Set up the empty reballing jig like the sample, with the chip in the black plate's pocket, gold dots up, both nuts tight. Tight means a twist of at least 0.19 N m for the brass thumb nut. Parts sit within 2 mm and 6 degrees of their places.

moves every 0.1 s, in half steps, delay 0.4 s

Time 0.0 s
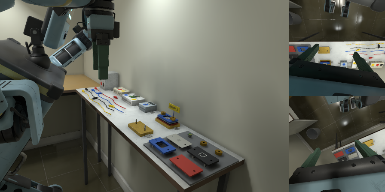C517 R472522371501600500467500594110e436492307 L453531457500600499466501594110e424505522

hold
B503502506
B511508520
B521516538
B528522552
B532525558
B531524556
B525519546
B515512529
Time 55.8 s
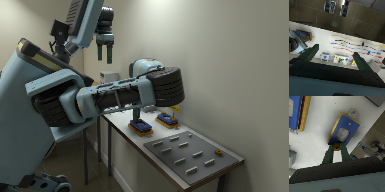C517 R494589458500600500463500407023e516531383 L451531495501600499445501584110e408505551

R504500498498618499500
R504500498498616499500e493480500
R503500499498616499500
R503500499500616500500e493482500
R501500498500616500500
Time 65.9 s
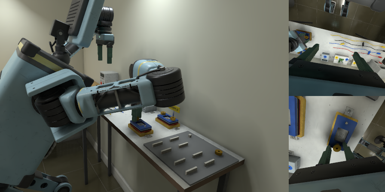C517 R494589458500600500470500405038e516531383 L451531495501600499445501584110e408506551

R500500500500476500500e502508501
R502500497
R502500497500508500500
R502500497500548500500
R502500497500592500500e497488498
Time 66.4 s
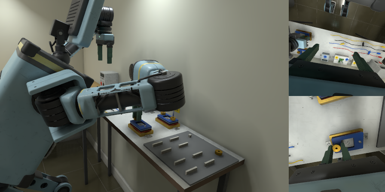C517 R494589458500600500558500419023e517534383 L451531495501600499445501584110e408505551

R502500497498612499500
R501500498498616499500e497486501
R501500498500618500500
R501500498500618500500
R501500498500616500500e494484501
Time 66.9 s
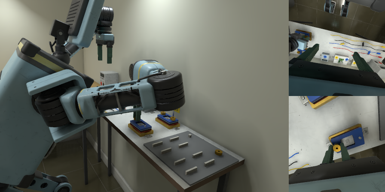C517 R494589458500600500530500405023e516534383 L451531495501600499445501584110e408505551

R501500498498616499500
R502500501500616500500e495486504
R502500501500616500500
R502500501500614500500
R502500501500614500500e493480500
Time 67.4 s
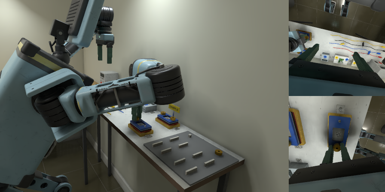C517 R494589458500600500431500428023e515529383 L451531495501600499445501584110e408505551

R503500502500616500500
R503500502500616500500e493484503
R503500502501614498500
R504500500501614498500e492482502
R504500500500616500500
